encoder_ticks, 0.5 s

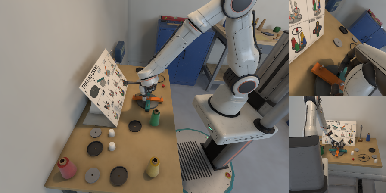R joints 12 25 123 -68 60 114, 461 -224 39, -7 0 -100, -22 -98 2, 22, tips 24 36 155, 24 97 156, 9 63 101, -14 56 89, -31 57 79. Torso joints 508. Base. Camera 634 458 666, -18 -72 -66, -98 18 8
2181,2327,3447,1271,2728,3348,22,24,36,155,24,97,156,9,63,101,-14,56,89,-31,57,79,508,0,0,2048

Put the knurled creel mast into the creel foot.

2208,2283,3451,1273,2695,3267,23,24,36,154,24,97,156,9,62,105,-14,57,93,-31,57,83,508,0,0,2048
